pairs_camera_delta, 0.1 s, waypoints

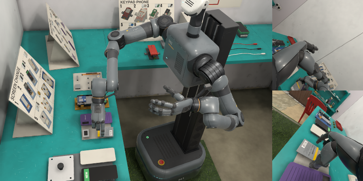R -181 189 1427, -8 75 66, 3 67 -75, 49, tips 17 2 124, 28 91 125, 6 44 75, -13 40 66. L 97 20 1144, -85 -45 26, 50 -56 66, 96, tips 17 13 122, 29 -106 124, 6 -107 125, -18 -107 121. Base. Camera 1164, 7 -73 -68

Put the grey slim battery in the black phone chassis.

R: position x=+0 y=+3 z=-1 rotation rx=+0.9 ry=-0.8 rz=-1.2 grip=+1 thumb thumb_x=+0 thumb_y=+0 thumb_z=+0 index index_x=+0 index_y=+0 index_z=+0 middle middle_x=+0 middle_y=+0 middle_z=+0 ring ring_x=+0 ring_y=+0 ring_z=+0 | L: position x=+0 y=-1 z=+0 rotation rx=+0.0 ry=+0.0 rz=+0.0 | base forward=+0 left=+0 turn_left=+0.0
